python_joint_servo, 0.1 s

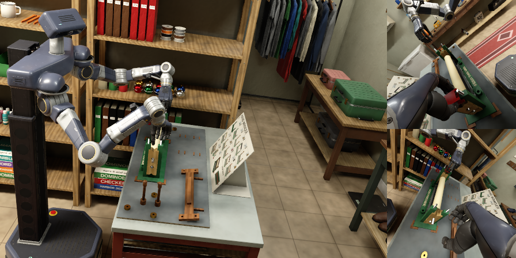R joints 38 70 -42 78 83 -103 -40, 522 -186 278, -2 0 -100, 30 95 0, 42, tips 15 18 124, 21 75 125, 3 76 125, -12 76 122, -27 78 109. L joints 50 71 -60 72 98 -97 -67, 512 247 211, 1 -3 -100, -5 100 -3, 14, tips 15 -31 124, 24 -61 125, 6 -60 125, -10 -43 56, -22 -42 50. Torso joints 588. Base. Camera 584 -1648 1114, 6 89 -46, 99 1 14
right.servo_j([0.655, 1.223, -0.735, 1.370, 1.455, -1.793, -0.697])
right.gripper.move(0.042)
right.move_thumb(0.015, 0.018, 0.124)
right.move_index(0.021, 0.075, 0.125)
right.move_middle(0.003, 0.076, 0.125)
right.move_ring(-0.012, 0.076, 0.122)
right.move_little(-0.027, 0.078, 0.109)
left.servo_j([0.875, 1.245, -1.044, 1.251, 1.717, -1.697, -1.174])
left.gripper.move(0.014)
left.move_thumb(0.015, -0.031, 0.124)
left.move_index(0.024, -0.061, 0.125)
left.move_middle(0.006, -0.060, 0.125)
left.move_ring(-0.010, -0.043, 0.056)
left.move_little(-0.022, -0.042, 0.050)
torso.move(0.588)
base.move(0.000, 0.000, 0.000)

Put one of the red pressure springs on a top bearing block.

right.move_thumb(0.015, 0.019, 0.124)
left.servo_j([0.882, 1.226, -1.048, 1.257, 1.705, -1.685, -1.188])
left.gripper.move(0.000)
left.move_thumb(0.016, -0.045, 0.119)
left.move_index(0.022, -0.053, 0.122)
left.move_middle(0.006, -0.052, 0.121)
left.move_ring(-0.011, -0.042, 0.056)
